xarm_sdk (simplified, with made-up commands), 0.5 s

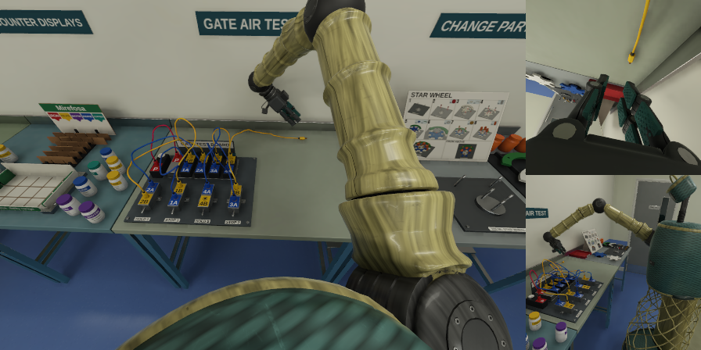R 797 -601 146, -41 -58 -70, 82 -58 0, 28. Base. Head -30 46. Camera 120 -41 670, 60 -35 -72, -50 -87 0
arm.set_servo_cartesian([796.7, -601.5, 146.0, 179.8, 45.3, 54.5])
arm.set_gripper_position(211)
base.move(0.0, 0.0, 0.0)
head.move(-30.1, 46.3)

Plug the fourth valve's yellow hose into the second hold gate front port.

arm.set_servo_cartesian([799.3, -655.3, 68.9, 179.4, 62.3, 64.1])
head.move(-29.9, 46.2)
